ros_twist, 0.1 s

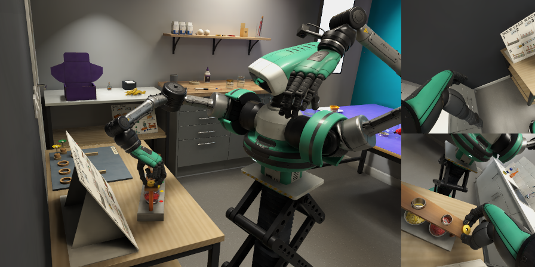R 512 -134 144, 0 0 -100, -81 58 0, 21, tips 15 28 124, 24 63 125, 6 65 126, -10 40 66, -21 39 60. L 370 304 485, 0 0 -100, -100 0 0, 96, tips 15 12 123, 21 -106 124, 4 -106 125, -13 -107 122, -28 -104 102. Base. Camera 1003 724 656, -60 -74 -32, -79 61 5

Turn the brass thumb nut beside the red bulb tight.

right_twist: {linear: {x: -0.001, y: 0.003, z: -0.001}, angular: {x: 0.00, y: 0.00, z: -0.52}}
right_gripper: {position: 0.012}
right_thumb: {thumb_x: 0.000, thumb_y: 0.095, thumb_z: -0.020}
right_index: {index_x: -0.009, index_y: -0.013, index_z: -0.009}
right_middle: {middle_x: 0.002, middle_y: -0.043, middle_z: -0.008}
right_ring: {ring_x: 0.000, ring_y: 0.000, ring_z: 0.000}
right_little: {little_x: -0.004, little_y: -0.001, little_z: -0.010}
left_twist: {linear: {x: 0.000, y: 0.000, z: 0.000}, angular: {x: 0.00, y: 0.00, z: 0.00}}
left_gripper: {position: 0.096}
left_thumb: {thumb_x: 0.000, thumb_y: 0.000, thumb_z: 0.000}
left_index: {index_x: 0.000, index_y: 0.000, index_z: 0.000}
left_middle: {middle_x: 0.000, middle_y: 0.000, middle_z: 0.000}
left_ring: {ring_x: 0.000, ring_y: 0.000, ring_z: 0.000}
left_little: {little_x: 0.000, little_y: 0.000, little_z: 0.000}
cmd_vel: {linear: {x: 0.000, y: 0.000}, angular: {z: 0.00}}
